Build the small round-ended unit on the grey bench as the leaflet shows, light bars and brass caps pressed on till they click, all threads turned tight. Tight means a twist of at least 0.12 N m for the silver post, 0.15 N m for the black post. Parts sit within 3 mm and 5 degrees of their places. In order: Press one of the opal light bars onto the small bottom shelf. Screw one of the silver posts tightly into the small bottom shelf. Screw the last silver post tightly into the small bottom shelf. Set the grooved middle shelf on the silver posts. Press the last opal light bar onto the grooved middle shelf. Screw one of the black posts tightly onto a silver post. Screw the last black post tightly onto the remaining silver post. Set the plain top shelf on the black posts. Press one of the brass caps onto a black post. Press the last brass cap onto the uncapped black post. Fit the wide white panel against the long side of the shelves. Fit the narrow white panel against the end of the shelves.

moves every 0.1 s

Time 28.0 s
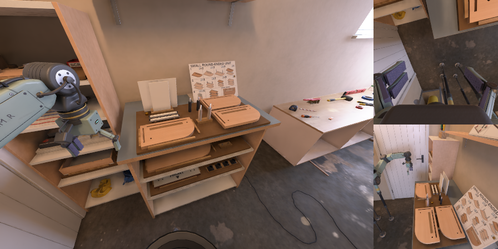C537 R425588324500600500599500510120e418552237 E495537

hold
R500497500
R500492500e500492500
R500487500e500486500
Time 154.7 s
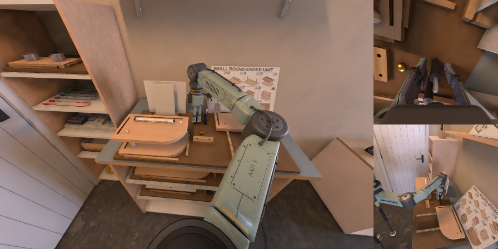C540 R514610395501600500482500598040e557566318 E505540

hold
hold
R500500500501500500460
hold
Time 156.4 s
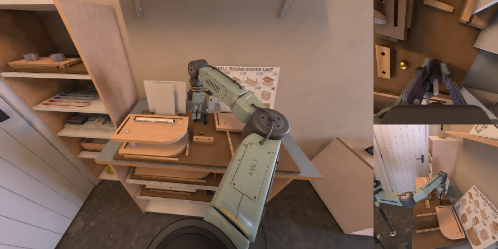C540 R514604395500600500481500598020e557564318 E505540

R495455497499490500500e488478501
R491447495500478500500e485476502
R486443492500466500500e483474501
R480451487500462500500e484478501
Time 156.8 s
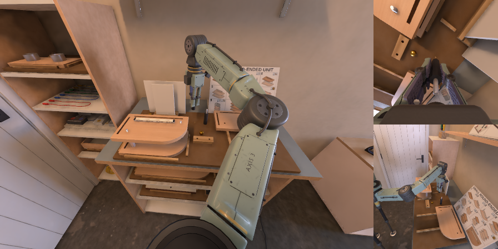C540 R509581392499600500446500584020e551554318 E505540

R473462483500462500500e487484501
R462479476500461500500e491493503
R452492470500460500500e493499504
R448499467500460500500e491501506
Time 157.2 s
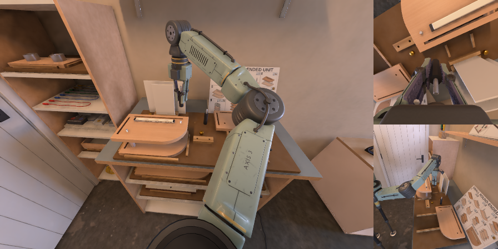C540 R492573381500600500408500540020e547550319 E505540

R445500466499458501500e489493503
R446500466499459501500e485492505
R444500464499458500500e480497509
R445501466500459501500e476503513
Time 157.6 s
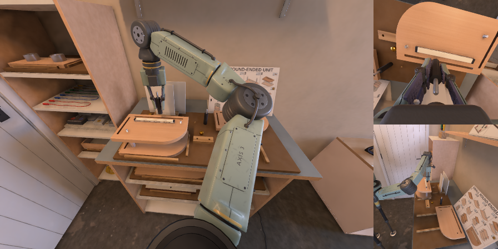C540 R469574366501600500402500480020e540548322 E505540

R444501466500458501500e472504514
R444500465500458501500e467504515
R447501466499460500500e464504514
R459505474499469500500e473506510
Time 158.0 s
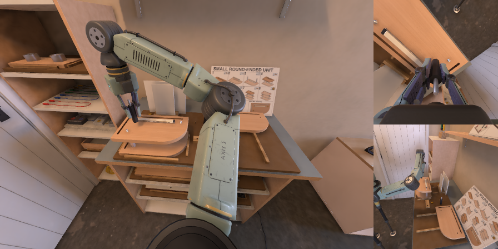C540 R448574353500600500426500433020e527549327 E505540

R472508482500477501500
R483508490500485501500
R490507494500491501500
R495504497500496500500
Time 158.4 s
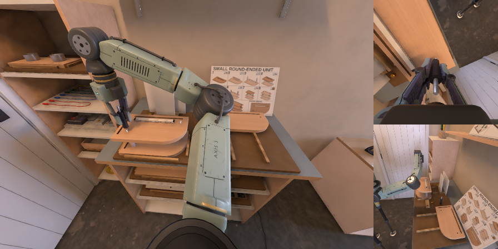C540 R439577347500600500446500416020e521552330 E505540

R499501499500499500500
hold
hold
R500500500500499500500
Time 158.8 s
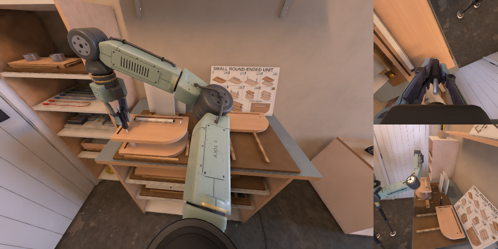C540 R439577347500600500447500415020e520552330 E505540

R500501500500494500500
R500502500500489500500
R500504500500489500500
R500505500500492500500
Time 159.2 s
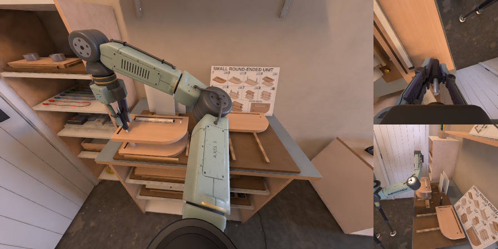C540 R439579347500600500459500409020e520554331 E505540

R500505500e502501500
R500505500
R500504500
R500504500
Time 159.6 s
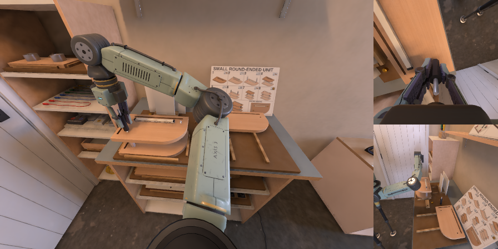C540 R439581347500600500460500408020e521555331 E505540

R500504500
hold
R500501500
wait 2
R500501500500524500500e502493497
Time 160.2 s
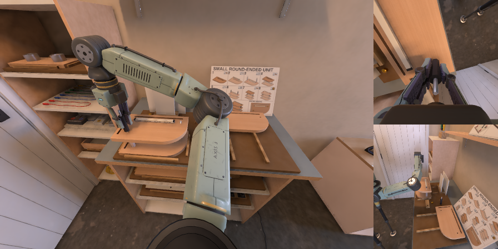C540 R439581347500600500460500408020e521556331 E505540

R500501500500548500500e505486494
R500501500500559500500e505482492
R500501500500559500500
R500501500499560500500e504481490
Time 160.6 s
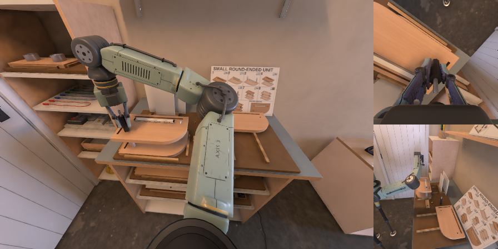C540 R439581347500600500407500462020e523549328 E505540

R500501500499560500500
R500501500500559500500
R500501500500560500500e501492496
R501501500500559500500e500501501
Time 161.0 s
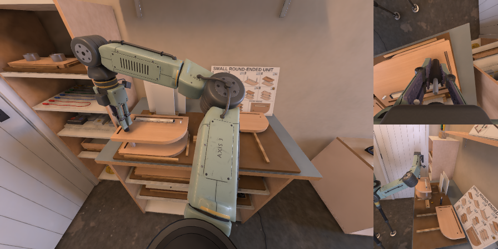C540 R439581347499600500412500548020e524543325 E505540

R501501500499559500500
R501501500499559500500e499502501
R501501500500559499500
R501501500499560499500e499501501
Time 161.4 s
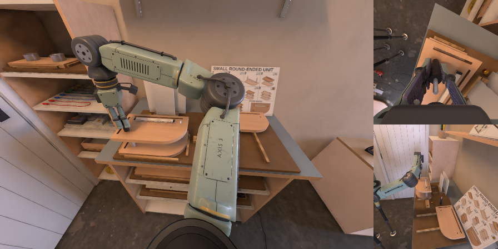C540 R439581347500600500481500598020e524542325 E505540

R501501500500560500500e500501501
R501501499500560500500e500502501
R501501499499559500500e500503502
R500501499499560500500e500500500
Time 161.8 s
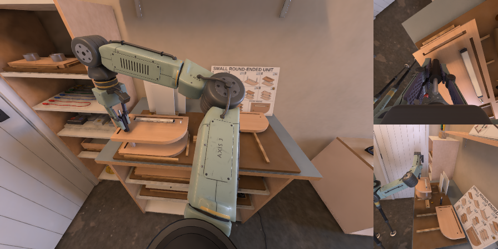C540 R439581347499600500555500584020e524543325 E505540

R500501499499560500500e499502502
R500501499499559500500
R500501499499559500500e500501500
R500501499500559500500e500501500
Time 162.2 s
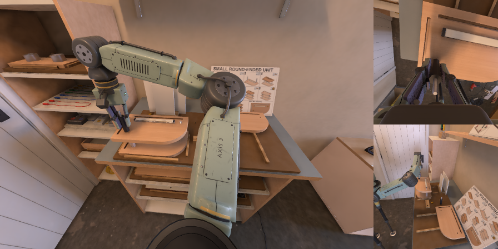C540 R439582347499600500600501499020e524543325 E505540

R500501499500559500500e499503502
R500501499500560500500e500502501
R500501500499560500500e499500500
R500501500499559500500
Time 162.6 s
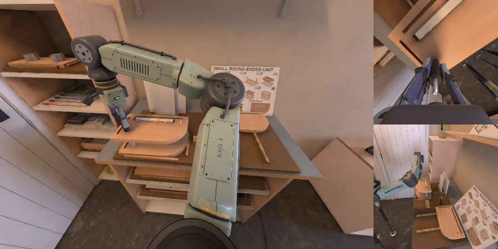C540 R439581347500600500564500423020e524543325 E505540

R500501500500556500500
R500501500500535500500
R500501500500514500500
hold
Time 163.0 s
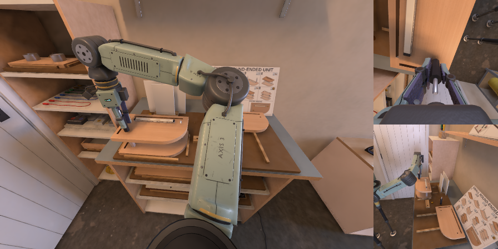C540 R439582347499600500516500401020e525539323 E505540

hold
R500500500500500500500
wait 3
R500500500500475500511
R500501500500450499500e497518511
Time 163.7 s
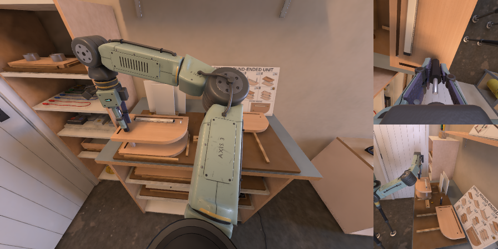C540 R439581347499600500528500404022e525541324 E505540

R500501500500440499500
R499500500500439500500e496520511
R500500500500438500500
R500500500500440500500e495518509
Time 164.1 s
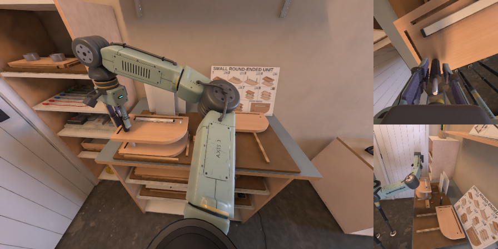C540 R439582347500600500593500463031e523550328 E505540

R500501500500441500500e498507503
R500500500500440500500e499502501
R500500500500439500500e500498499
R500500500500440500500e499501501
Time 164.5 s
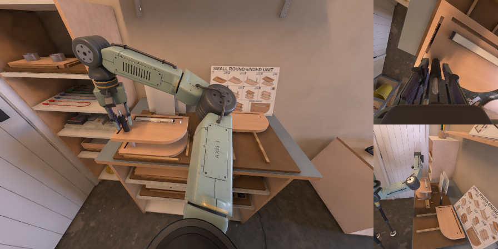C540 R439582347500600499588501548031e522552329 E505540

R500500500501439500500e500497499
R500500500500439500500e500500500
R500500500500439500500e500498499
R500501500500439500500e500502501
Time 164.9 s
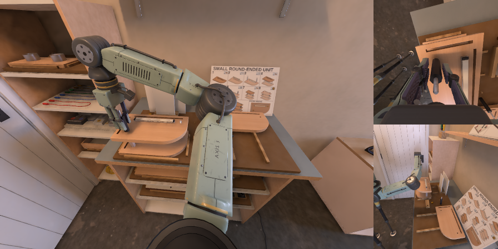C540 R439582347500600499528501596031e522551329 E505540

R500500500501440500500e500502501
R500500500500440500500e499502501
R500500500500439500500e500500500
R500500500500440500500e500500500
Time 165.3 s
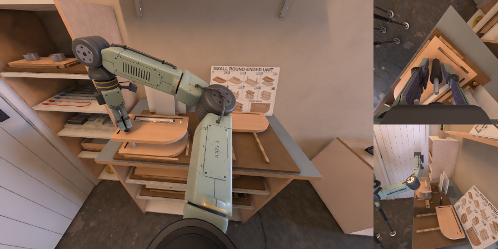C540 R439582347500600500433500575031e522552330 E505540

R500500500500441500500e500498499
R500500500500440500500e500498499
R500500500500440500500e500500500
R500500500500439500500e500500500
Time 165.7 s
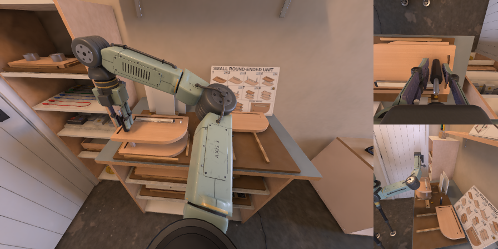C540 R439582347500600500400500495031e522552330 E505540

R499500500500440500500e501500500
R500500500500447501469e501497499
R500500500500489500500
R500500500500534500500e504485492
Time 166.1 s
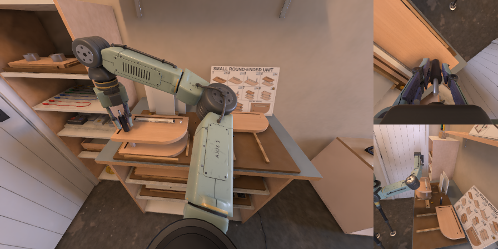C540 R439582347500600500420500440025e522551329 E505540

R500500500500556500500
R500500500500560500500e504479489
R500500500500560500500e502488494
R501500500500560500500
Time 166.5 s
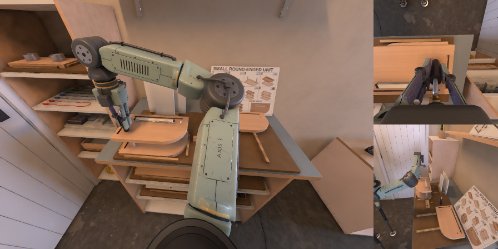C540 R439582347500600500402500521020e524544325 E505540

R501500500500561500500e500501500
R501500500500559500500e500502501
R501500500500559500500e499501501
R501500499500560500500e499501501
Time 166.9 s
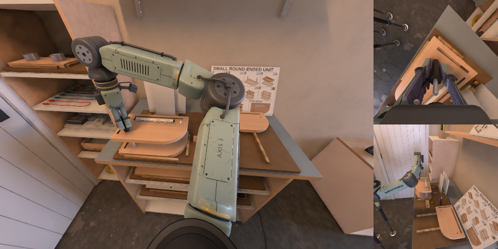C540 R439582347499600500445500584020e524543325 E505540

R501500499499561500500
R501500499499561500500e499502501
R501500499499560499500
R500500500499559499500e499503502
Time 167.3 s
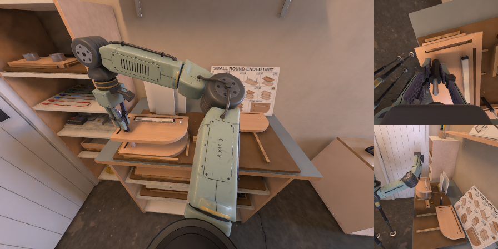C540 R439582347500600500541500591020e524543325 E505540

R500500499500561500500
R500500499500560500500e500500500
R500500499500561500500e500502501
R500500499499561500500e500501501
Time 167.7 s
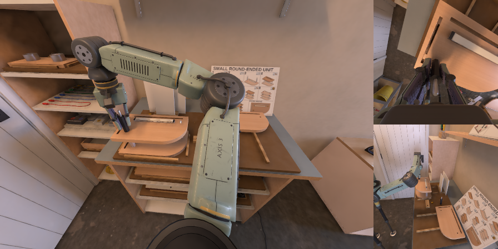C540 R439582347500600500597500525020e524543325 E505540

R500500499500561500500e500502501
R500500499500559500500
R500500500499560500500e500502501
R500500500500560500500
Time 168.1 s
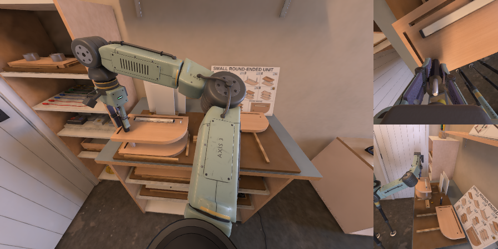C540 R439582347500600500580500440020e524543325 E505540

R500500500500561500500e500498499
R500500500500556500500
R499500500500535500500e500497498
R500500500500514500500
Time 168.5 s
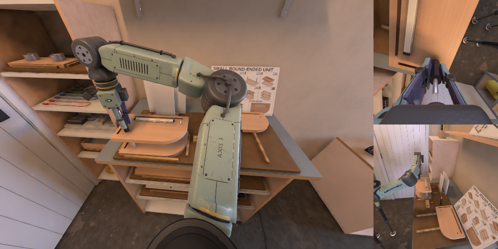C540 R439582347500600500518500402020e524541324 E505540

hold
hold
R500500500500475500511
R500500500500450500500
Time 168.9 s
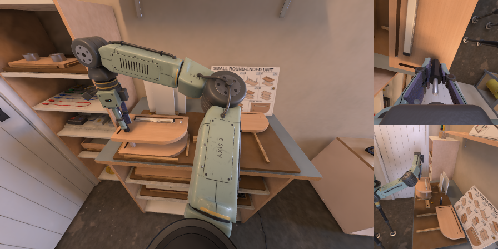C540 R439582347500600500529500404021e524543325 E505540

R500500500500440500500e497520511
R500500500500440500500
R499500500500440500500e495518509
R499500500500439500500e497509504
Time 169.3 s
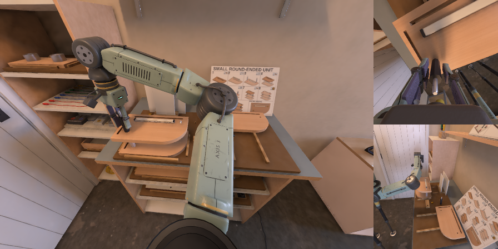C540 R439582347500600500592500462031e522552329 E505540

R500500500500439500500e499502501
R500500500500441500500e500498499
R500500500500441500500e500500500
R500500500500440500500e500500500
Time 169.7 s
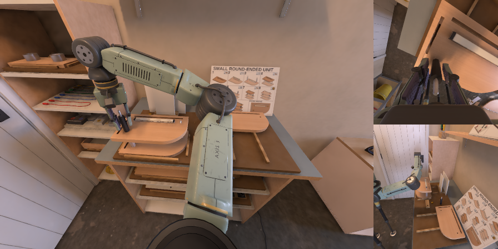C540 R439582347500600500588500548031e522552330 E505540

R500500500500439500500e500500500
R500500500500440500500e501498499
R500500500500441500500e500500500
R500500500500439500500e501499499
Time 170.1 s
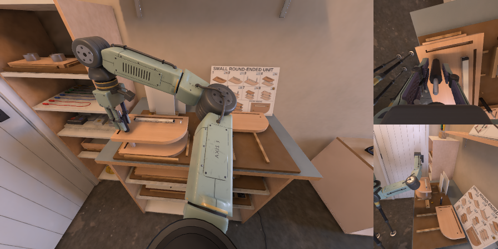C540 R439582347500600499517501599031e522552330 E505540

R500500500500440500500e500500500
R500500500501439500500e501499499
R500500500500440500500e501501500
R500500500500439500500e500503501
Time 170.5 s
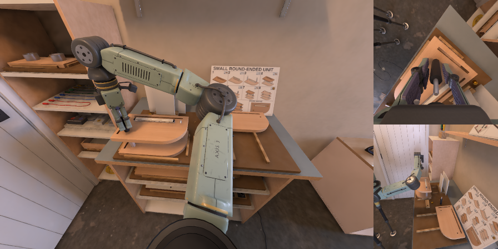C540 R439582347500600500435500576031e522551329 E505540

R500500500500439500500e500501501
R500500500500439500500e500500500
R500500500500439500500e501499499
R500500500500441500500e500501500
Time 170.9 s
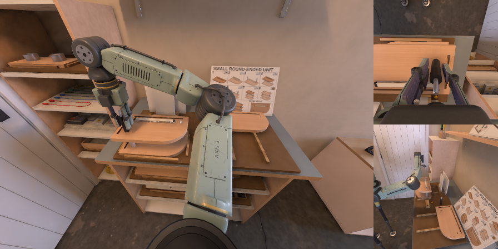C540 R439582347500600500400500507031e522552330 E505540

R500500500500440500500e501498499
R500500500500447500469
R500500500500489500500e501498499
R500501500500534500500
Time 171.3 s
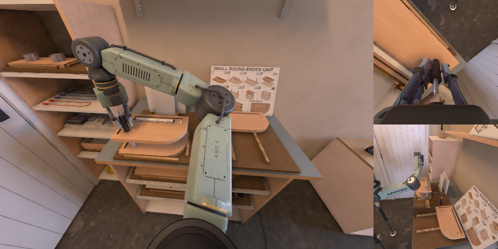C540 R439582347500600500420500440024e522552330 E505540

R500499500500556500500e505482491
R500499500500560500500e505480490
R500499500500560500500e504479489
R500499500500562500500e502490494
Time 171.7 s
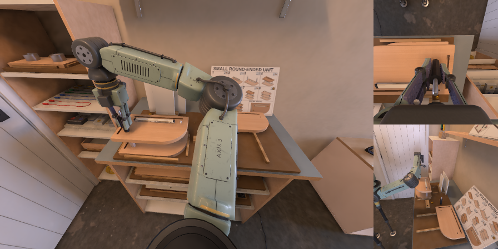C540 R439582347500600500402500521020e524544326 E505540

R500499500500561500500
R500499500500561500500e500500500
R501499500500561500500e501503502
R500499500500560500500e500501501
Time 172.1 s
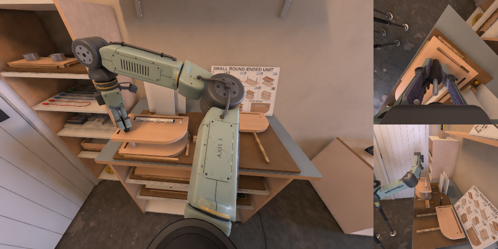C540 R439582347500600500455500589020e524544325 E505540

R500499500500561500500e500502501
R500499499500560500500
R500499500500561500500e500499499
R500499499500560500500
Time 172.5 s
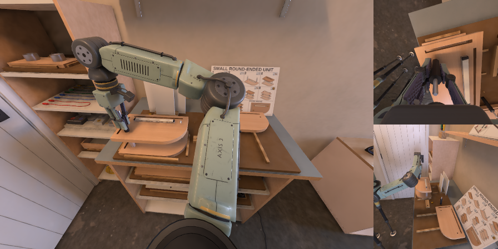C540 R439582347500600500541500591020e524543325 E505540

R500499500500561500500e500501501
R500499499500560500500e500501501
R500499500499560500500e499501501
R500499499500560500500e500502501
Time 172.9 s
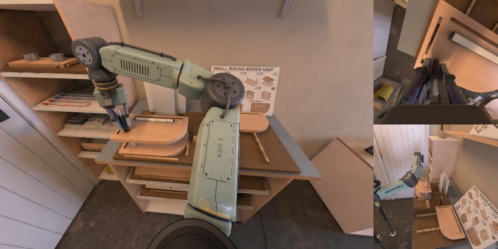C540 R439582347500600500597500525020e524543325 E505540

R500499499500561500500
R500499500500560500500e500502501
R500499500500561500500
R500499500500561500500e499502501
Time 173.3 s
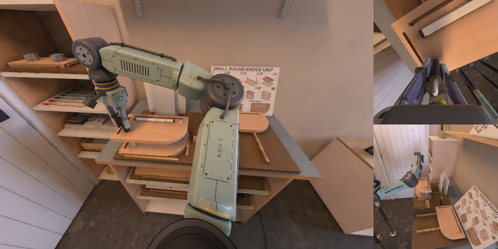C540 R439583347500600500579500439020e524543325 E505540

R500499500500560500500
R500499500500555500500
R500499500500536500500
hold
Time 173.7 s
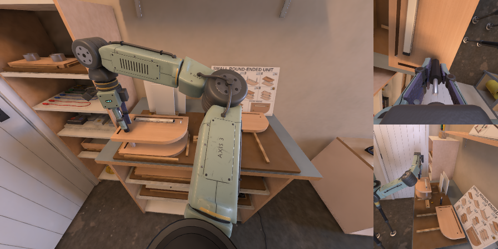C540 R439582347500600500517500402020e524540324 E505540

R500499500500502500500
hold
R500499500500496500511
R500499500500475500500e499507504
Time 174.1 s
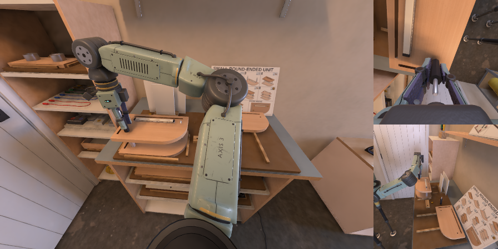C540 R439582347500600500518500402022e524540324 E505540

R500500500500453500500
R500501500500441500500e497520511
R500501500500440500500
R500500500500439500500e496519510
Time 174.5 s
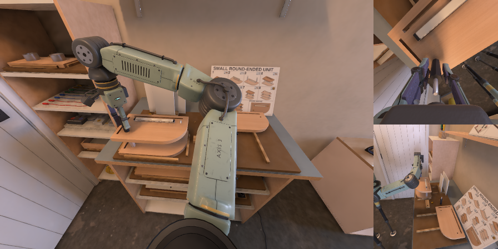C540 R439582347500600500582500443031e523548328 E505540

R500500500500440500500
R500500500500440500500e498506503
R500501500500439500500e499500500
R500500500501440500500e500495498
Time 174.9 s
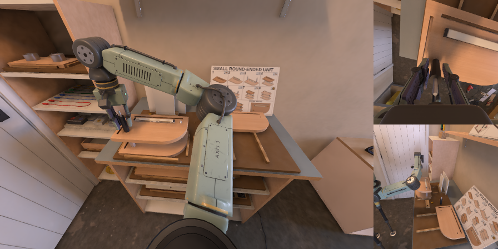C540 R439582347500600499596501528031e522552330 E505540

R500500500501440500500e499502501
R500500500500440500500e499500500
R500500500500439500500e499502501
R500500500500440500500e500497499
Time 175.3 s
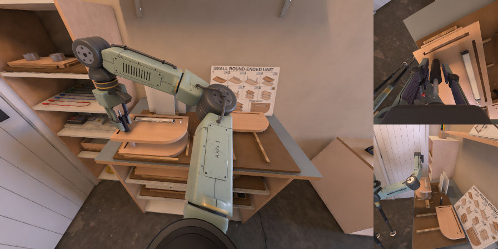C540 R439582347500600500539500592031e522552330 E505540

R500500500500439500500e499501501
R500500500500440500500e500498499
R500500500500439500500e500501500
R500500500501440500500e501498499
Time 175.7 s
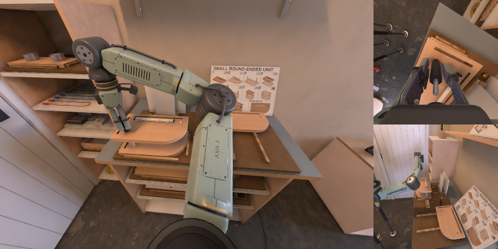C540 R439582347500600499453501588031e522552330 E505540

R500500500500439500500e500501501
R500500500500439500500e501498499
R500500500500439500500e500501500
R500500500500440500500e501499499
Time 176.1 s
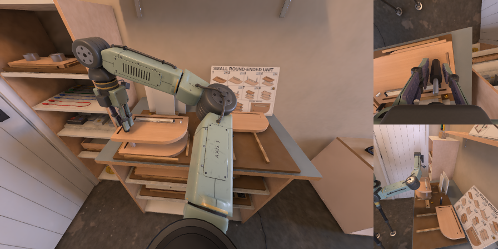C540 R439582347500600500402500518031e522552330 E505540

R500500500500439500500e500502501
R500500500500440501500e500502501
R500500500500448501469e501498499
R500500500500489500500
